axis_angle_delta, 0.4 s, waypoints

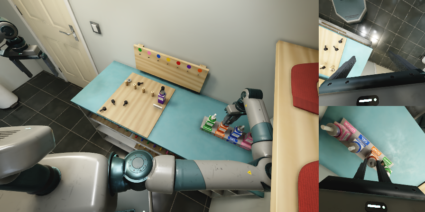R 335 -769 133, 0 0 -100, -1 100 0, 35. L 640 288 307, 0 0 -100, 0 100 0, 128. Base. Camera -26 -279 894, 56 -9 -82, -11 -99 4

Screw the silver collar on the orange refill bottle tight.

right position: 0.0 0.0 0.0; rotation: 0.00 0.00 1.00 29.4; gripper: 4.6
left position: 0.0 0.0 0.0; rotation: -0.68 -0.74 0.04 0.1
base: 0.0 0.0 0.0
